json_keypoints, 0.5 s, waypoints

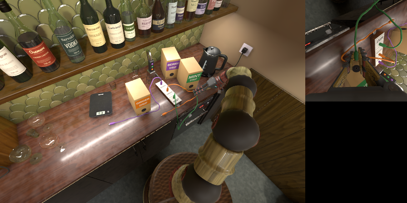R 583 -360 59, 22 57 -79, -1 81 58, 14. Base. Camera 47 164 921, 54 -16 -83, -29 -96 0
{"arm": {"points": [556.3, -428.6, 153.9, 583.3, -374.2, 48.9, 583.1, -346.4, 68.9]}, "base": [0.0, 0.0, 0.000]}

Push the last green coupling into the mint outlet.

{"arm": {"points": [575.2, -429.3, 153.4, 602.0, -369.3, 52.5, 601.9, -352.7, 64.4]}, "base": [0.5, -0.6, 0.000]}
